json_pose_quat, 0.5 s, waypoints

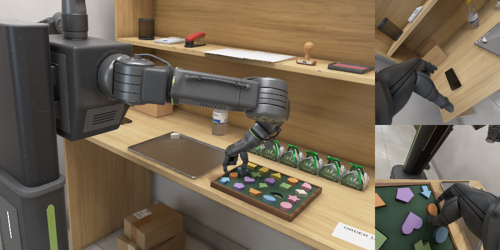R 439 -273 37, 1 0 -100, -61 79 -1, 22, tips 12 15 105, 12 63 106, 5 37 57, -9 34 51, -18 34 46. L 361 413 281, 0 0 -100, -100 0 0, 81, tips 13 10 103, 18 -89 104, 3 -90 105, -11 -90 102, -24 -88 86. Base. Camera -454 -818 552, 72 61 -33, 66 -75 5
{"right": {"position": [0.439, -0.273, 0.037], "rotation": [0.002, -0.320, 0.947, -0.003], "gripper": 0.022, "thumb": [0.012, 0.015, 0.105], "index": [0.012, 0.063, 0.106], "middle": [0.005, 0.037, 0.057], "ring": [-0.009, 0.034, 0.051], "little": [-0.018, 0.034, 0.046]}, "left": {"position": [0.361, 0.413, 0.281], "rotation": [0.001, 0.707, -0.707, 0.000], "gripper": 0.081, "thumb": [0.013, 0.010, 0.103], "index": [0.018, -0.089, 0.104], "middle": [0.003, -0.090, 0.105], "ring": [-0.011, -0.090, 0.102], "little": [-0.024, -0.088, 0.086]}, "base": [0.000, 0.000, 0.000]}

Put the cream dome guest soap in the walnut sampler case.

{"right": {"position": [0.496, -0.107, 0.065], "rotation": [-0.002, -0.051, 0.999, 0.001], "gripper": 0.023, "thumb": [0.013, 0.014, 0.105], "index": [0.012, 0.064, 0.105], "middle": [0.005, 0.037, 0.061], "ring": [-0.009, 0.034, 0.056], "little": [-0.018, 0.032, 0.050]}, "left": {"position": [0.361, 0.414, 0.281], "rotation": [0.002, 0.707, -0.707, 0.000]}}
